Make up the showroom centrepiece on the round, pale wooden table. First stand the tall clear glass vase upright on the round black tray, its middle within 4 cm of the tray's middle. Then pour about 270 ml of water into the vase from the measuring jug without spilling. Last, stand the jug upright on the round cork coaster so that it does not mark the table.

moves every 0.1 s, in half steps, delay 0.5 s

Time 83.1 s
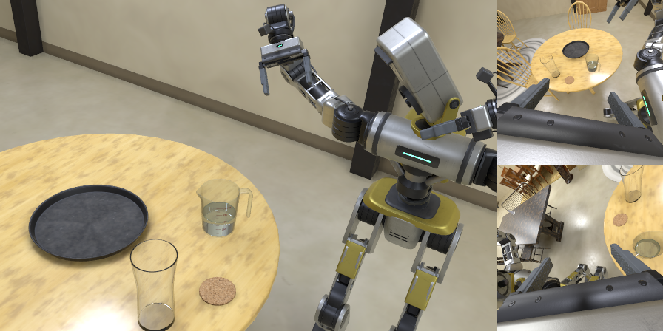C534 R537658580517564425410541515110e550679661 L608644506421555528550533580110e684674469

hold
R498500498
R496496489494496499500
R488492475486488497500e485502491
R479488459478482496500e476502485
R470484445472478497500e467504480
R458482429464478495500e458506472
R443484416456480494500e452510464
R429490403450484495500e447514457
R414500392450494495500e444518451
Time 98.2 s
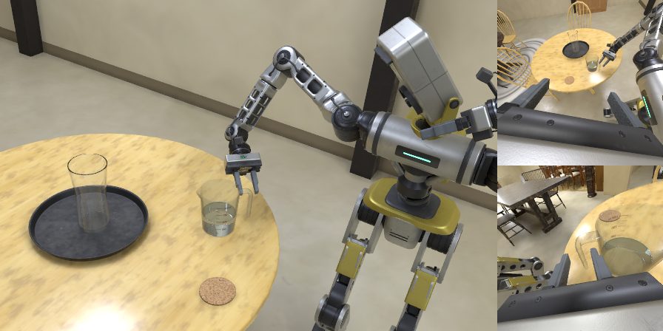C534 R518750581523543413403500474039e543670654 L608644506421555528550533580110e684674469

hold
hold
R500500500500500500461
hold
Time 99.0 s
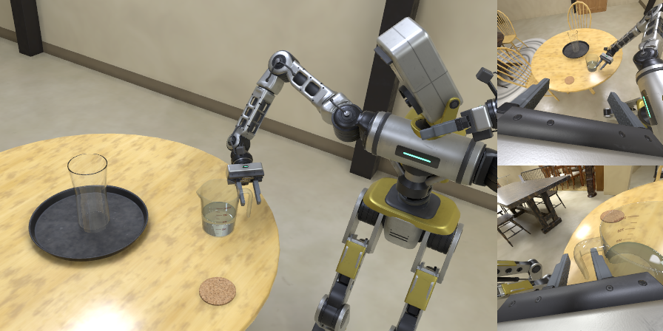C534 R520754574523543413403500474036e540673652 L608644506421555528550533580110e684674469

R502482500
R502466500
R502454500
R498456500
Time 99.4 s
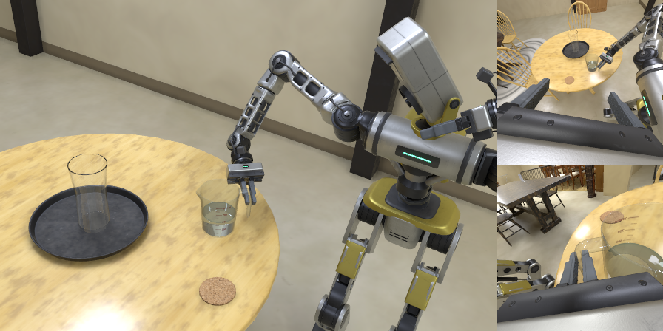C534 R520754574523542412403498474010e540673653 L608644506421555528550533580110e684674469

R500466500
hold
hold
hold
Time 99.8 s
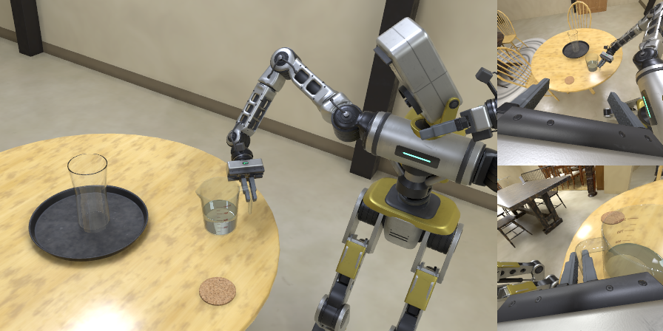C534 R520749574524543413403502475010e541671653 L608644506421555528550533580110e684674469

R495494495497502506500
R492492490497506507500
R483488481496510509500
R477486471499514508500
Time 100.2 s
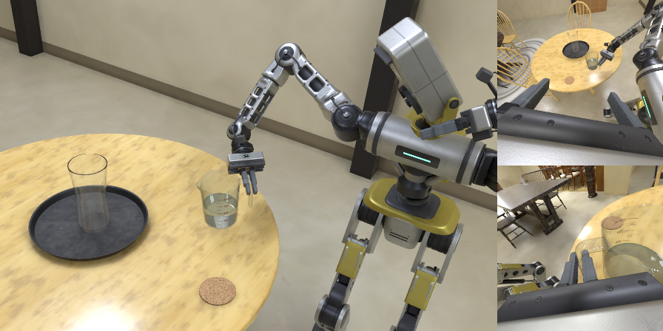C534 R520744574524543413403502474009e544667654 L608644506421555528550533580110e684674469

R465480459499520508500
R457474447499526508500
R444470439499532508500
R437468433499534506500
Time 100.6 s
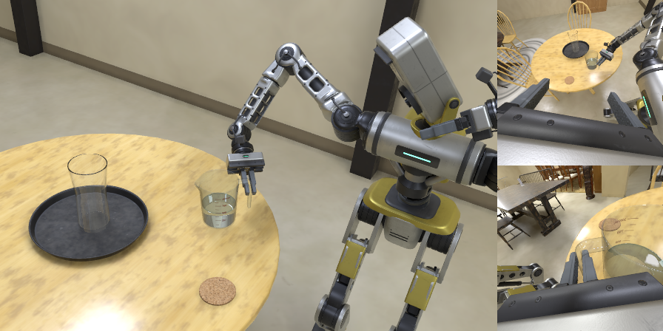C534 R519743573521542412403500477010e545667654 L608644506421555528550533580110e684674469

R430468430497534506500
R428468429497536506500
R424470429499536504500
R422470430499536504500
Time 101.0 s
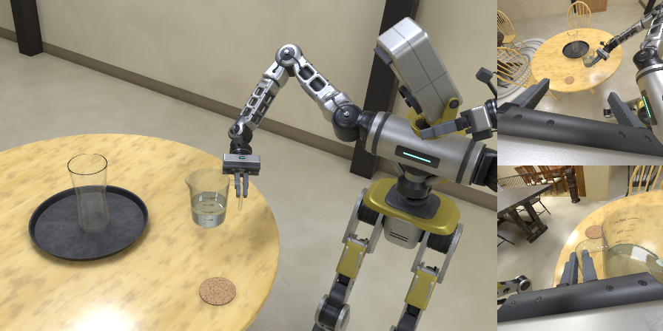C534 R511739563504543410400497494010e545668655 L608644506421555528550533580110e684674469

R419474432499534504500
R419474432499534504500
R417474434499534504500
R415472435499534504500
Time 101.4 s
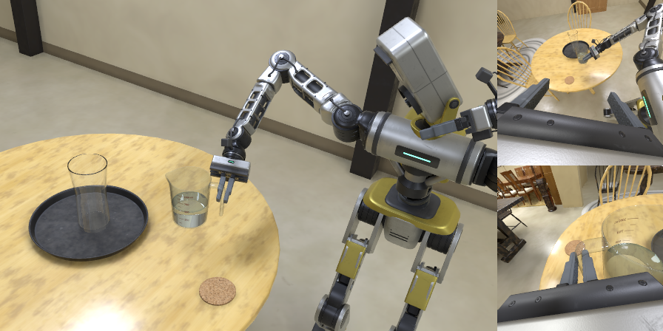C534 R496734548480542412402496520010e539673652 L608644506421555528550533580110e684674469

R414470439500534502500
R413470443498534502500
R410468447496534499500
R410468449494534499500
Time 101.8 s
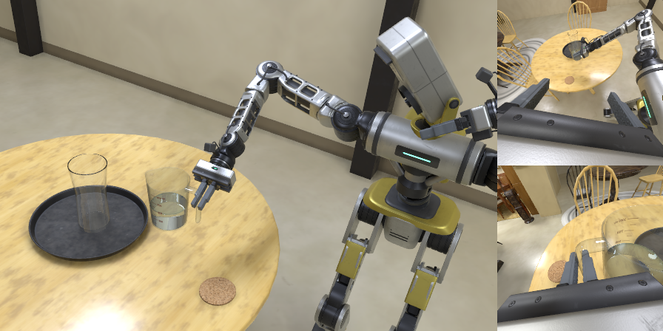C534 R479729534459543419410497544010e528679642 L608644506421555528550533580110e684674469

R409466452492532499500
R409466454493532497500
R409464463491532496500
R416464468489530496500
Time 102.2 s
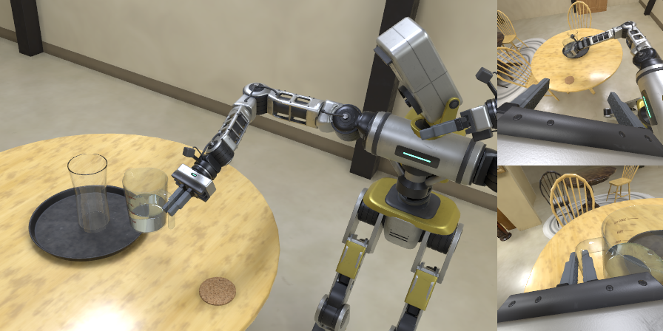C534 R463725523443543430422499562010e519692629 L608644506421555528550533580110e684674469

R426460482487526493500
R438458494483520493500
R447458510481516492500
R457458522479512492500
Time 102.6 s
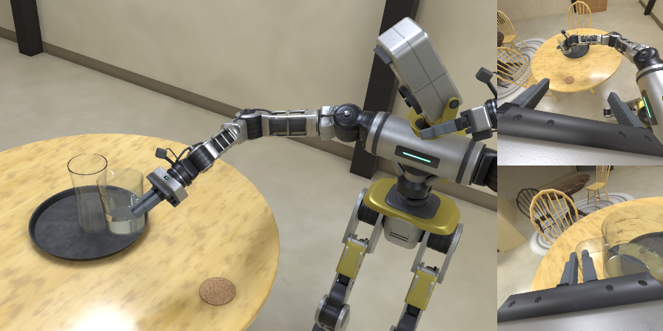C534 R444719512430542443439506579010e514704609 L608644506421555528550533580110e684674469

R467454533475506491500
R477456538473502491500
R480460541477500492500
R485466538479500492500
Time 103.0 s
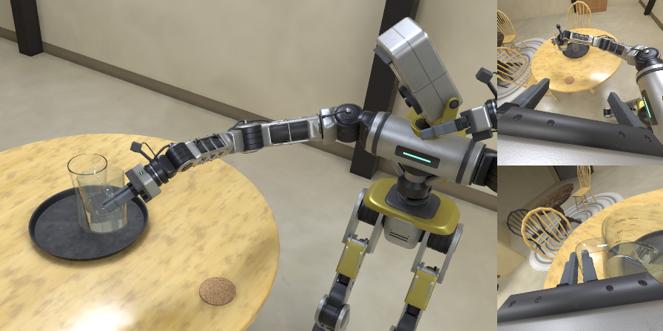C534 R428712508423542451456520587010e514705591 L608644506421555528550533580110e684674469

R488472530485500493500
R492478523491500494500
R493482515494500497500
R496488509496500499500
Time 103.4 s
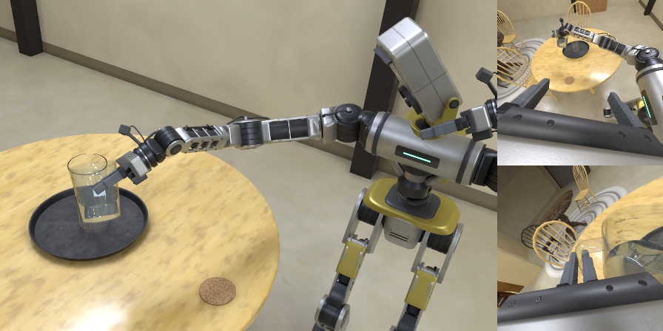C534 R420703515425538446463543582010e513702591 L608644506421555528550533580110e684674469

R499494506498502500500
hold
hold
hold
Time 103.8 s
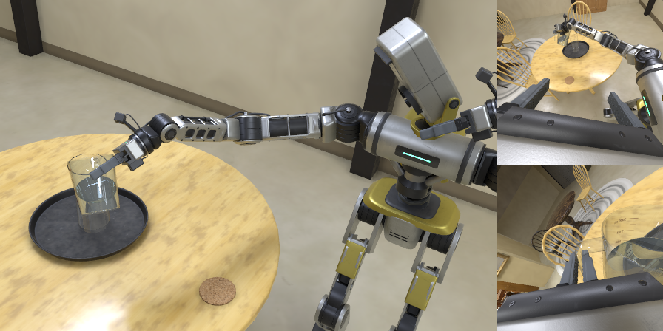C534 R418698520427536442466554577010e513700594 L608644506421555528550533580110e684674469

hold
R502494500
hold
hold
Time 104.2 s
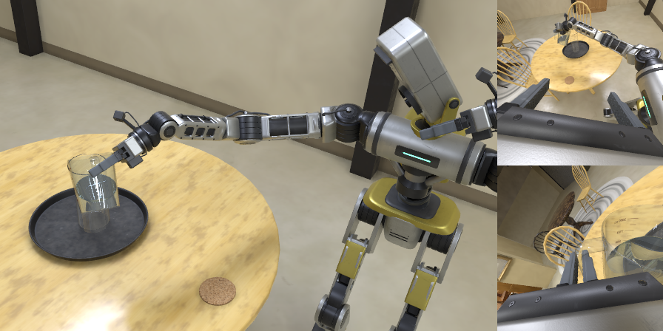C534 R417698521427536442467556576010e512700595 L608644506421555528550533580110e684674469

hold
R501494504500498500500
R501490506496498499500
R496484511493500497500
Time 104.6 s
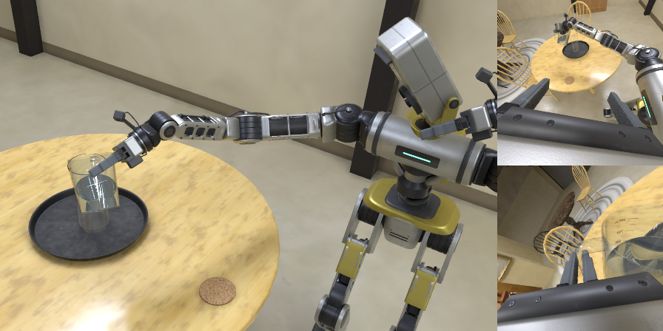C534 R417698521427536442467556576010e512700595 L608644506421555528550533580110e684674469

R495480515491500496500
R492476519487498495500
R492474523485498495500
R492474523485500493500
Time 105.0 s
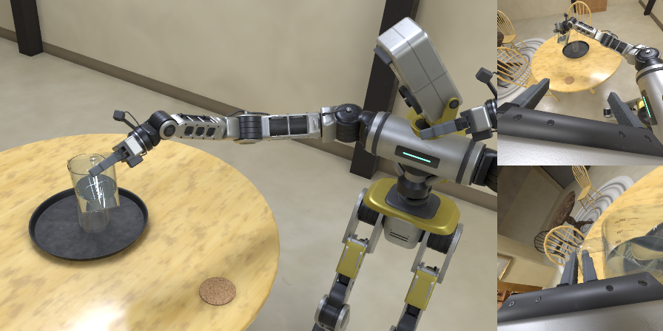C534 R417698522428536441467557575010e512700595 L608644506421555528550533580110e684674469

R492476521487500493500
R493480515489500496500
R496484511491500496500
R499488508493500497500
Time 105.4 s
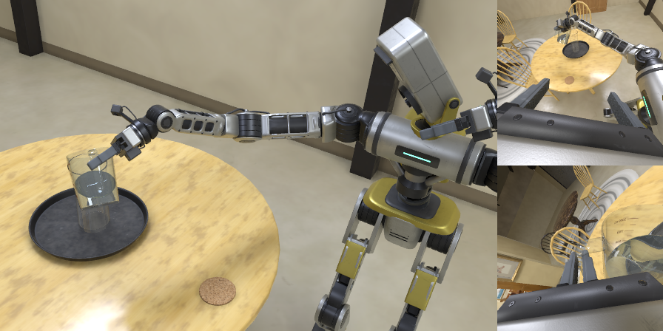C534 R416694525430533437469565569010e512699596 L608644506421555528550533580110e684674469

R499490508494500499500
R499492506494500499500
R499492506494500499500
R499492506496500499500
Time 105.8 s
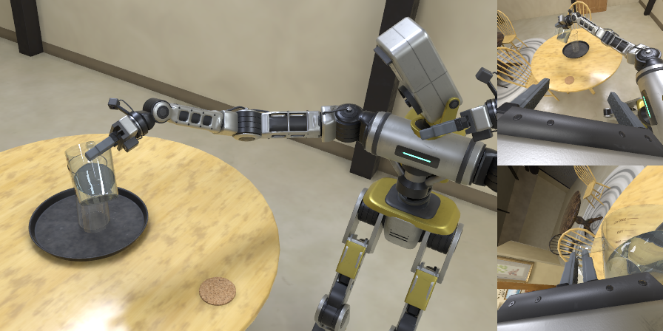C534 R414690529431530434472573562009e512698597 L608644506421555528550533580110e684674469

R499492506496500499500
R499490506494500497500
R499492506494500497500
R499492506494500499500
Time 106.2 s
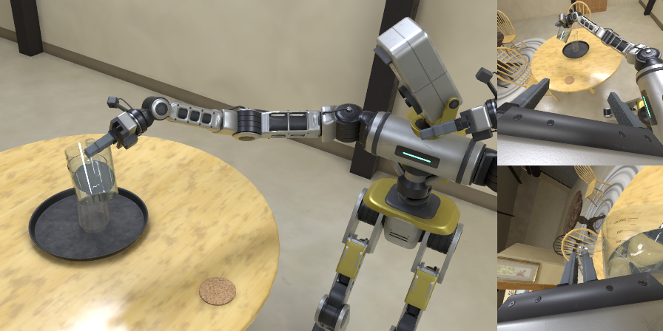C534 R413689530432528432474577558009e512697597 L608644506421555528550533580110e684674469

R501492506494500499500
R499492508496500499500
R499490506496500499500
R499490506494500499500
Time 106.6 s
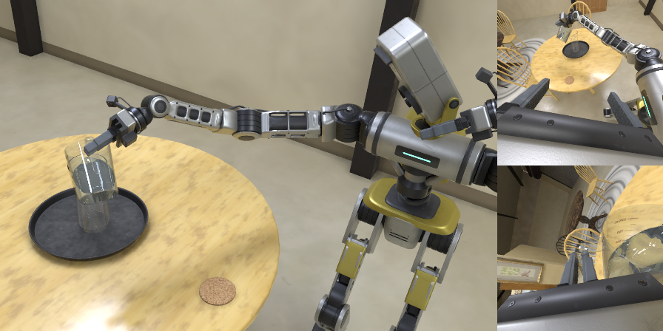C534 R413688531433527431476580555009e512697597 L608644506421555528550533580110e684674469

R499490506494500497500
R499490508496500497500
R499488506494500499500
R499490506494500499500
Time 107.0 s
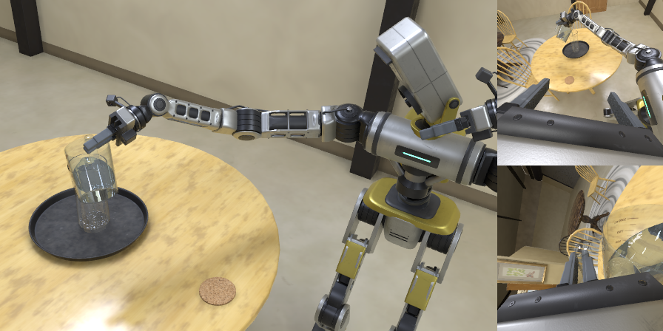C534 R412687533433525430477582552009e512697597 L608644506421555528550533580110e684674469

R499492508494500499500
R499490506494500499500
R499490508496500497500
R499490506494500497500
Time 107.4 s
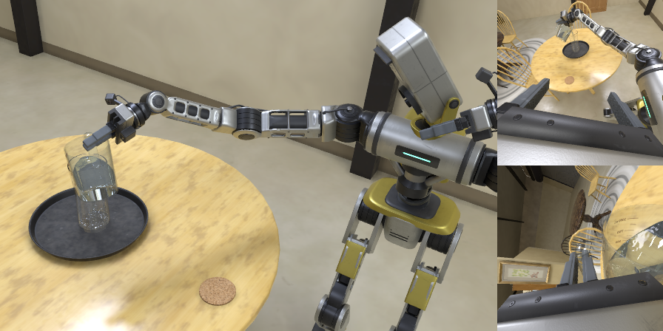C534 R412686534434524429478584549009e512696597 L608644506421555528550533580110e684674469

R499490506494500499500
R499492506494500499500
R499492508494500497500
R499490508494500497500
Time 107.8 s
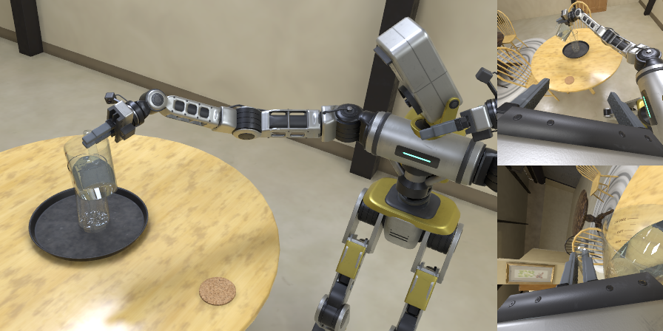C534 R411684535434522428480587545009e512696597 L608644506421555528550533580110e684674469

R499490508494500499500
R497492506494500499500
R497492507
R499492506494500497500
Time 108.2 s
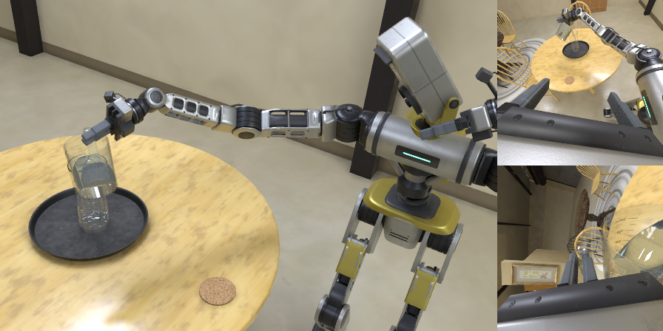C534 R410683536434520427482589541009e512695596 L608644506421555528550533580110e684674469

R499492508
R499494506496500499500
R499494504496500499500
hold
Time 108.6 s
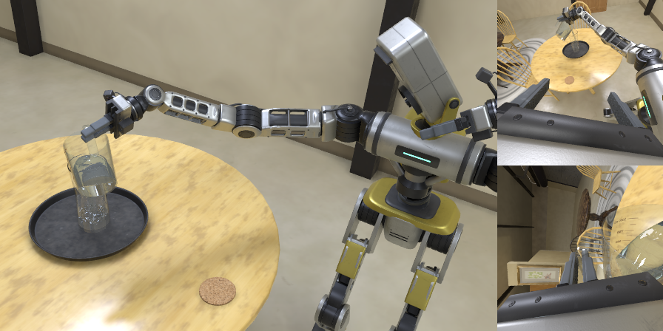C534 R410681538435518426483591538009e512694596 L608644506421555528550533580110e684674469

hold
hold
hold
hold
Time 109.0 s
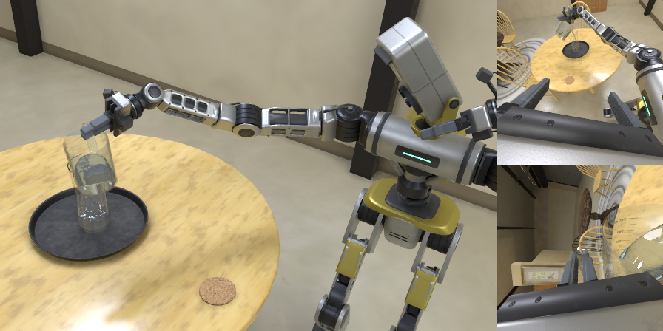C534 R409680539435517426484592535009e512693596 L608644506421555528550533580110e684674469

hold
hold
hold
hold
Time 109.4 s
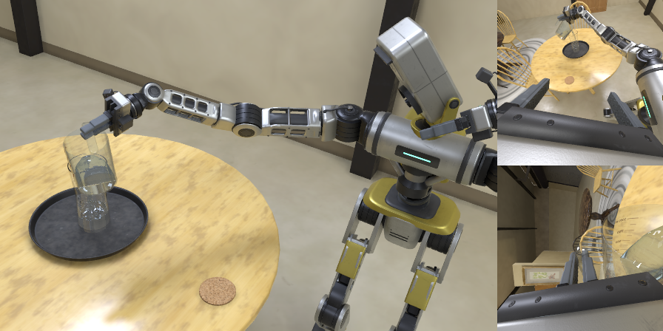C534 R409680539435517426485593534009e512693596 L608644506421555528550533580110e684674469

R502498498
R503504494506500503500
R507510487511500506500
R510518479517500507500
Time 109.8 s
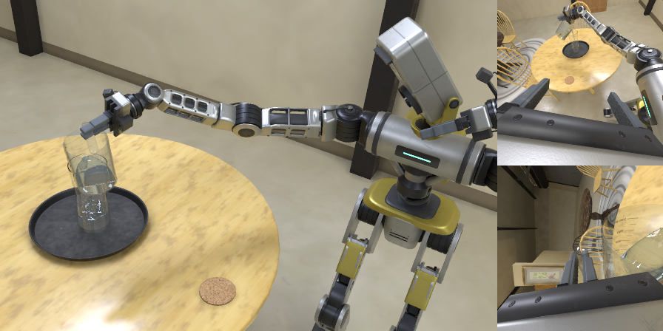C534 R409680539435517426485593534009e512693596 L608644506421555528550533580110e684674469

R513524472522500510500
R516528468528500513500
R516530466528500513500
R516530468528500513500e499504506
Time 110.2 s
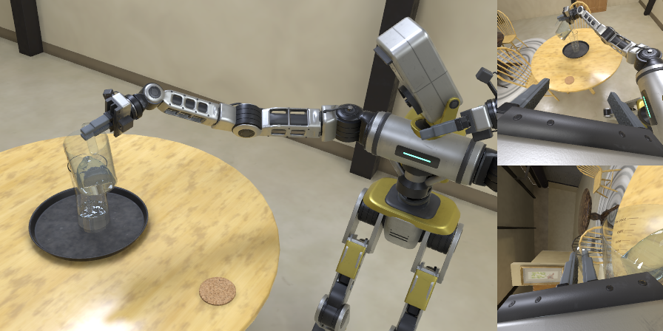C534 R409681539435518426483591537009e512694596 L608644506421555528550533580110e684674469

R516530468528500513500
R515526472526500511500
R513524476522500510500
R509516483517500507500
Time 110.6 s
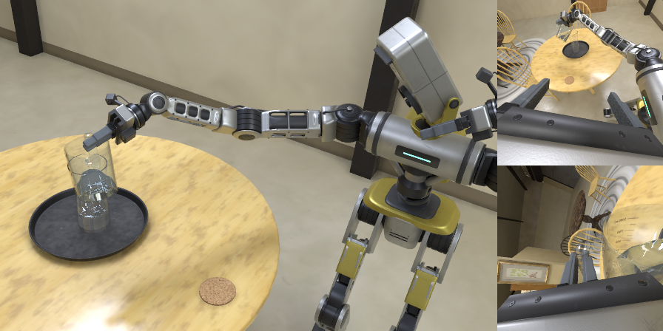C534 R412686533433524430478584550009e512697597 L608644506421555528550533580110e684674469

R506510489511498504500
R503502496506498503500
hold
hold
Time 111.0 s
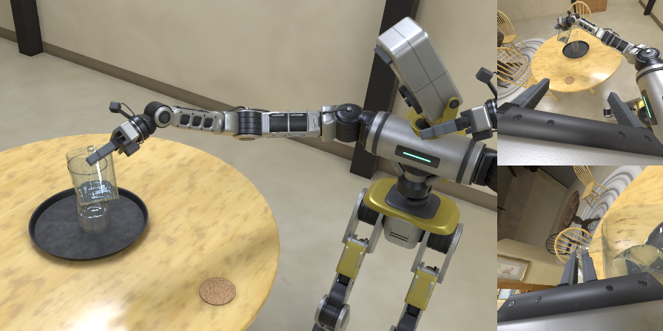C534 R415693526430533436470568567009e512698597 L608644506421555528550533580110e684674469

hold
hold
hold
hold
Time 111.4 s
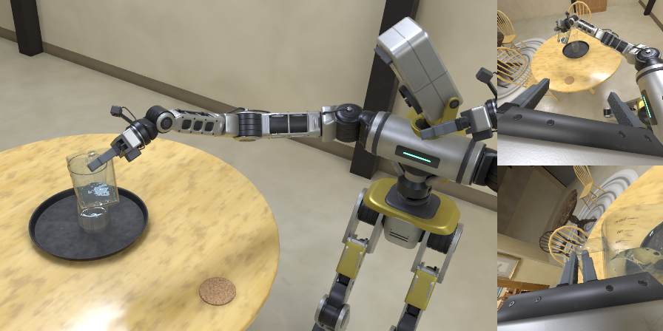C534 R416695524430535438468562572009e512698596 L608644506421555528550533580110e684674469

hold
hold
hold
hold
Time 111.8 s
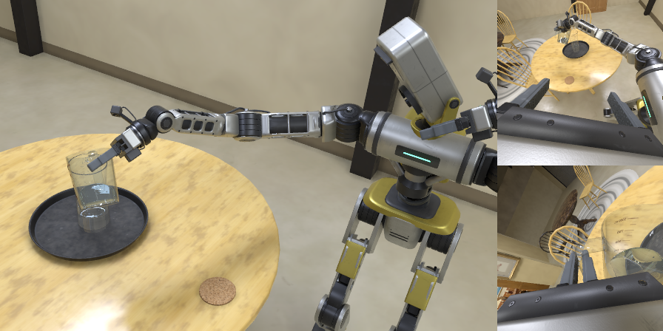C534 R416695524430535438468562572009e512698596 L608644506421555528550533580110e684674469

hold
hold
hold
hold
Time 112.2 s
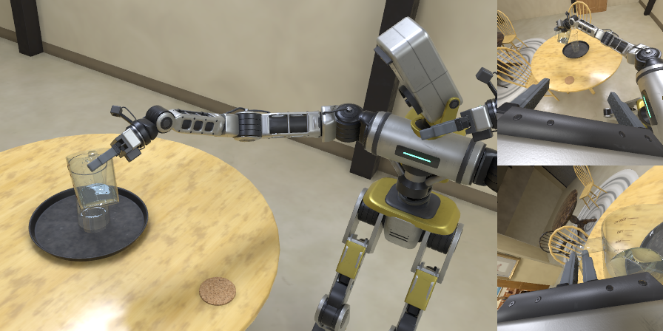C534 R416695524430535438468562572009e512698596 L608644506421555528550533580110e684674469

hold
hold
hold
hold
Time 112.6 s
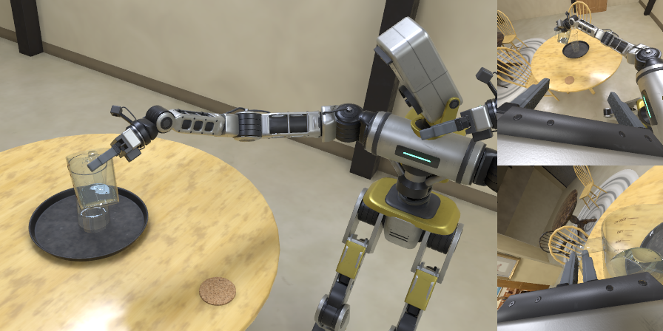C534 R416695524430535438468562572009e512698596 L608644506421555528550533580110e684674469

hold
hold
hold
hold
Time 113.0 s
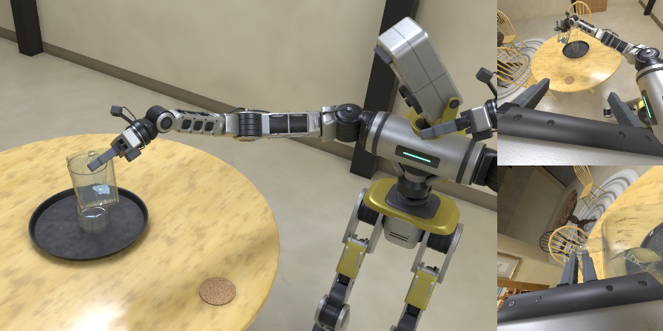C534 R416695524430535438468562572009e512698596 L608644506421555528550533580110e684674469

hold
hold
hold
R503502494504502503500
